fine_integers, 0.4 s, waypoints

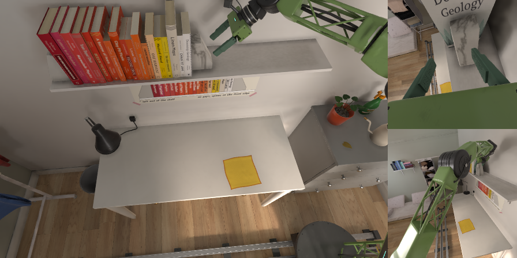R 1155 60 1551, 49 52 -70, 72 -69 0, 82. Base. Camera 759 619 2093, 34 -37 -87, -75 -66 -2
115468,5976,155074,-24316,-10408,-10180,8172,0,0,0

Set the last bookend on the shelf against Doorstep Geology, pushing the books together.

106146,13013,155694,-24342,-10430,-10121,8172,4,0,3
